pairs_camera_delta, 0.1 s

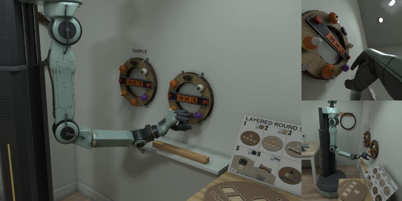R 191 105 1386, 95 17 26, 27 -86 -44, 23, tips 20 26 149, 20 86 150, 8 52 90, -14 48 80. Camera 566, 1 -98 -22

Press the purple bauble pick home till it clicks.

position x=+6 y=-2 z=+8 rotation rx=+0.0 ry=-0.5 rz=-0.1 grip=-2 thumb thumb_x=+0 thumb_y=+1 thumb_z=+0 index index_x=+0 index_y=-1 index_z=+0 middle middle_x=+0 middle_y=+0 middle_z=+1 ring ring_x=+0 ring_y=+0 ring_z=-1
